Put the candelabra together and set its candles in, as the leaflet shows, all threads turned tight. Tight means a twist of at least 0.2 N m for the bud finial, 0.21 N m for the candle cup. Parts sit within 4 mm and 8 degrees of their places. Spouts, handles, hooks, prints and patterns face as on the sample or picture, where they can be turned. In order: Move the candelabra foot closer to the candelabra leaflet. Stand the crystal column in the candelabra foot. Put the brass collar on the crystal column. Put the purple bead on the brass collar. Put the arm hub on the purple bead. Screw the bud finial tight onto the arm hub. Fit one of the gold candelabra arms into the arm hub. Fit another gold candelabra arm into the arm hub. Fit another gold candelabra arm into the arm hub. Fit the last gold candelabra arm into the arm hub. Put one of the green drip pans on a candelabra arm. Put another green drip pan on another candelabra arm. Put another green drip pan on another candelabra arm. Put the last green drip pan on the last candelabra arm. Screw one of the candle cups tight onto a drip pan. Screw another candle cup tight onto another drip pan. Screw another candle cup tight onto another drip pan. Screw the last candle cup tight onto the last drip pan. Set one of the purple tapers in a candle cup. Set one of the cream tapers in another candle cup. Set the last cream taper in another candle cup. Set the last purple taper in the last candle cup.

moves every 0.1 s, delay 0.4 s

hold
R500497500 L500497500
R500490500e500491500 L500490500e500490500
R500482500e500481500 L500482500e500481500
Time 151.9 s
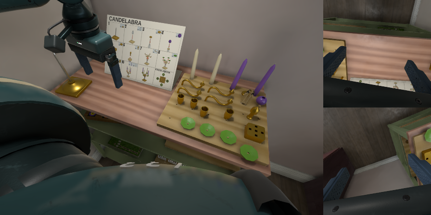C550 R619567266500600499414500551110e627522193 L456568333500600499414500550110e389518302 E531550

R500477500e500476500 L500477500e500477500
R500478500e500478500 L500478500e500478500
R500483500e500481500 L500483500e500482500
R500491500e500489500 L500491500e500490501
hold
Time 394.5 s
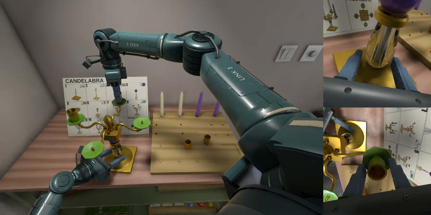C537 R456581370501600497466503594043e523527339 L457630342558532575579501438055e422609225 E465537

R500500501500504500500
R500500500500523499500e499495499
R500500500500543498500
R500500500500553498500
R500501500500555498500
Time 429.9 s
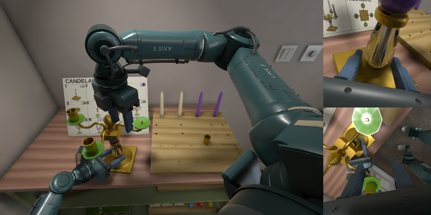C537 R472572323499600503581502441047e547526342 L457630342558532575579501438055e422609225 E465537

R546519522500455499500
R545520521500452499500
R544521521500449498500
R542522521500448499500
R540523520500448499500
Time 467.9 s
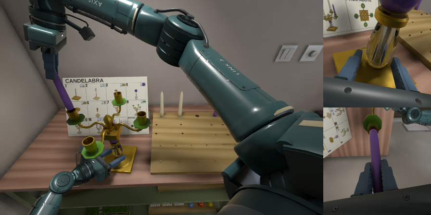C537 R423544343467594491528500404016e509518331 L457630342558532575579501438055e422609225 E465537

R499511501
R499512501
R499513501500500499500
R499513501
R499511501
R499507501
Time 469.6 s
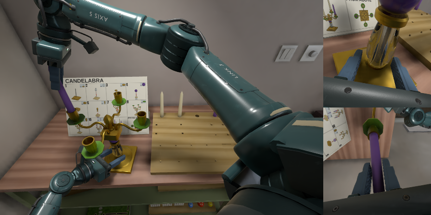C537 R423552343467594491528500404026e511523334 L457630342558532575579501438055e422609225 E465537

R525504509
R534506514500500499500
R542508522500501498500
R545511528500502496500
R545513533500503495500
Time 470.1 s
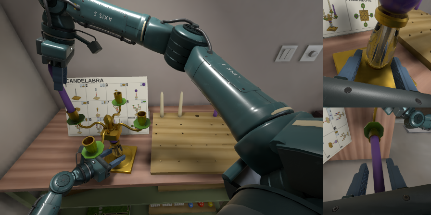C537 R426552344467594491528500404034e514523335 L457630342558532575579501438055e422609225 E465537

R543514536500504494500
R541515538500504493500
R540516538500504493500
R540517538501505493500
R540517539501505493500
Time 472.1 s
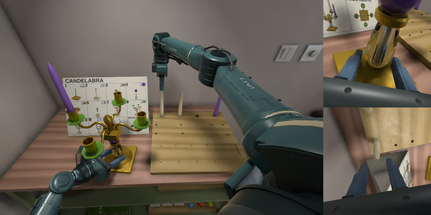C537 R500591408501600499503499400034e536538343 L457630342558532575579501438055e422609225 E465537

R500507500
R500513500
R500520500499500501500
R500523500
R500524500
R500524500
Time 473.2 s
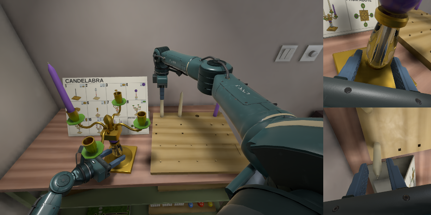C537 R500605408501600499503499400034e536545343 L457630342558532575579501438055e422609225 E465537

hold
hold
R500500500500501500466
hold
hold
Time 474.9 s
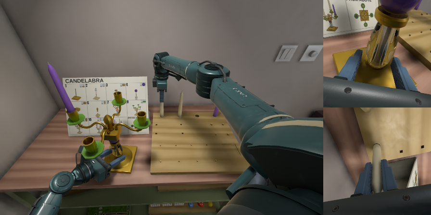C537 R500608408500600499502499400016e535547343 L457630342558532575579501438055e422609225 E465537

hold
hold
R499494499
R498486495
R494476487500499500500
R490468478
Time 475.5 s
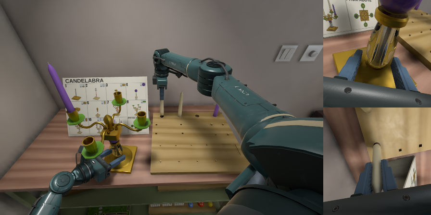C537 R500606408500600500502500400016e536546343 L457630342558532575579501438055e422609225 E465537

R486463471
R484462467e518481499
R482463466499499500500e512481498
R480463467e504482498
R478463468499499500500
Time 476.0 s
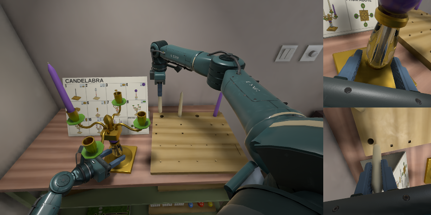C537 R497594401501600500503500400016e543541343 L457630342558532575579501438055e422609225 E465537

R476463469500498500500
R475462471
R474462473499499500500
R472462476499499500500
R470462480500498500500e473472493
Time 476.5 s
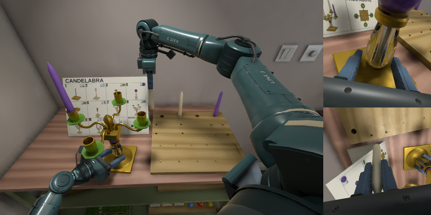C537 R488576385500600500504500400016e548532343 L457630342558532575579501438055e422609225 E465537

R467461484500498500500e467464488
R465463489500498500500e462465483
R463469497e453474481
R464478505500498500500e448486480
R475493507
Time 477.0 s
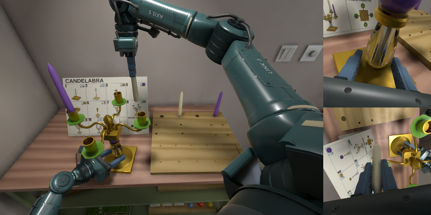C537 R474556371501600500507500400016e538521340 L457630342558532575579501438055e422609225 E465537

R488507506
R497509505
hold
hold
hold
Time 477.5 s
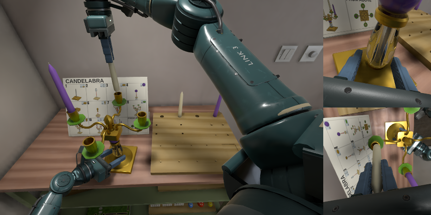C537 R456543370501600499510499401016e516510331 L457630342558532575579501438055e423609225 E465537

R501503501
R502506501
R501509501
R500509501
R500510501
R500510502499500500500
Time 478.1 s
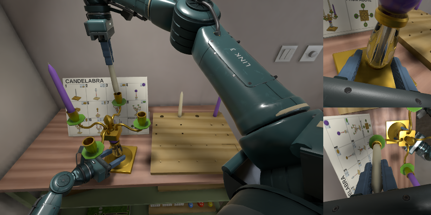C537 R455545370501600500510500401016e515511331 L457630342558532575579501438055e422609225 E465537

R500510502
R500510502
R500509501
R500508501
hold
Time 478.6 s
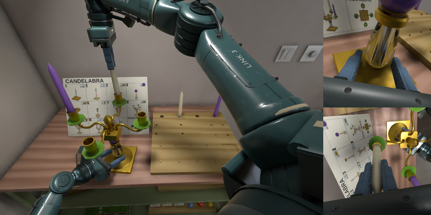C537 R456549371500600499510499400016e517513333 L457631342558532575579501438055e422609225 E465537

R500503501
hold
hold
R500500500501500500500
R500499499501500500519
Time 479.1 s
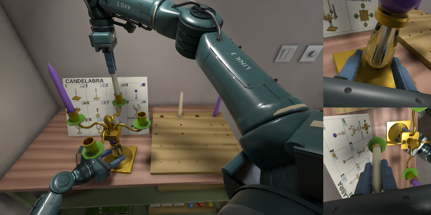C537 R456553371501600499510499401016e518515334 L457630342558532575579501438055e422609225 E465537

R500499499501500500500
hold
hold
R500500501
R506498501
R514496502
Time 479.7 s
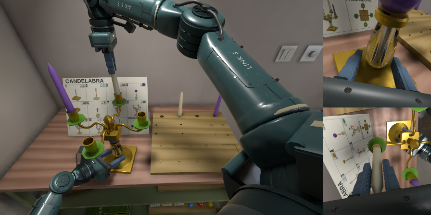C537 R456553370500600500510500400026e519515334 L457630342558532575579501438055e422609225 E465537

R526494504
R535495506500499500500
R543499512500497500500
R548506518500495500500
R548512523500493500500
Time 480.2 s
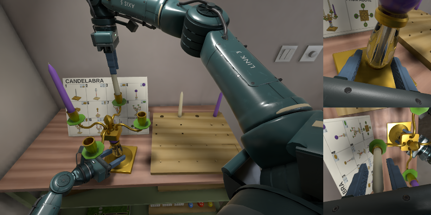C537 R459552371500600500510500401035e522514335 L457630342558532575579501438055e422609225 E465537

R546516526500491500500
R544520527499491499500
R542522527499491499500
R541524528500491499500
R540526528501490500500
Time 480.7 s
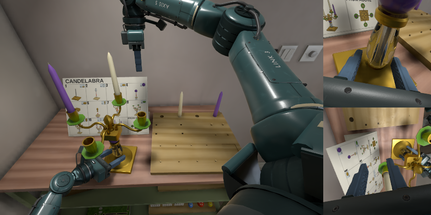C537 R481553378500600500517500401035e542516339 L457630342558532575579501438055e422609225 E465537

R538528527500490500500
R538530527500490500500
R535532527500491499500
R533535526501491499500
R528537522501492500500
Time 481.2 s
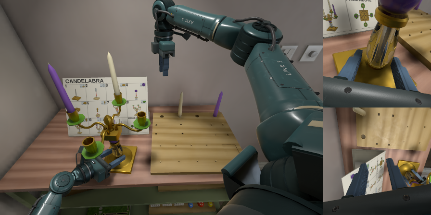C537 R504565392501600500534500406035e555523340 L457630342558532575579501438055e422609225 E465537

R523538518500494500500
R514530512500496500500
R506521506
R501510502
hold
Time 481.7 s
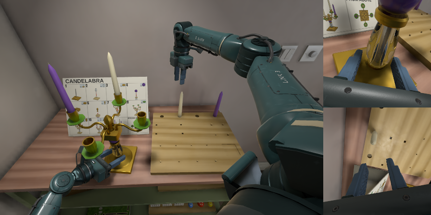C537 R522582405501600500549499413035e559531341 L457630342558532575579501438055e422609225 E465537

hold
hold
hold
R500507500
R499513500
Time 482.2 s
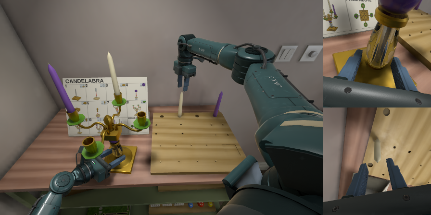C537 R526591409501600500552499415035e558536342 L457630342558532575579501438055e422609225 E465537

R499520500
R499522500
R500524500
R500524500
R500524500e497506501 Le499500500
R500523501
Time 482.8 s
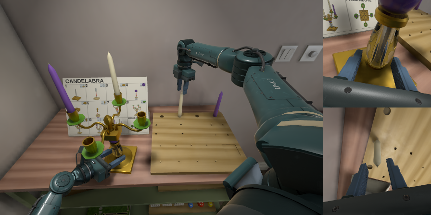C537 R526597408501600500552499415035e559538342 L457630342558532575579501438055e422609225 E465537

R500520501
R499517500500499500500
R499509500
hold
hold
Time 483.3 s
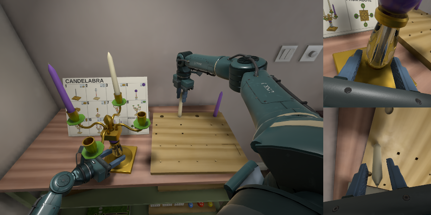C537 R526610408501600500552499415035e558542342 L457630342558532575579501438055e422609225 E465537

R500500501500500500465
hold
hold
R500501500
hold
hold
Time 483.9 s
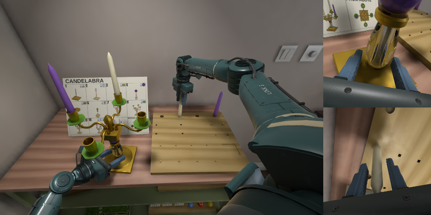C537 R526613408501600500553499415031e557544342 L457630342558532575579501438055e422609225 E465537

R500500500
R500497500
R500493501
R500490501
R500488500
R500488500
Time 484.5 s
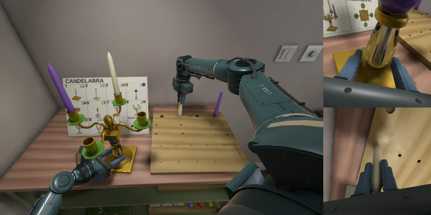C537 R526613408501600500553500415016e557544342 L457630342558532575579501438055e422609225 E465537

R499489500
R499494501
hold
hold
hold
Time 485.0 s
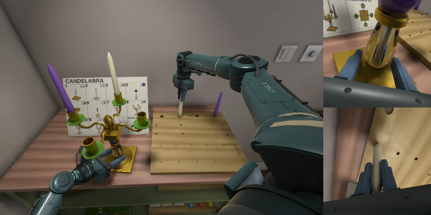C537 R526608408501600500553499415016e558541342 L457630342558532575579501438055e422609225 E465537

R498494499
R495485497
R486474492
R477468486499499500500
R470464480499498500500
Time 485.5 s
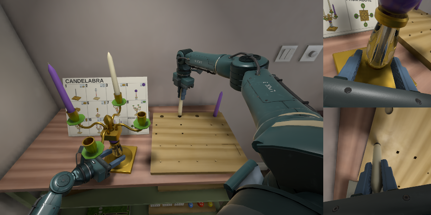C537 R526606408501600500553499415016e558541342 L457630342558532575579501438055e422609225 E465537

R467465476500497500500
R466467473500497500500
R466468471499497500500
R466469469499497500500
R466471467
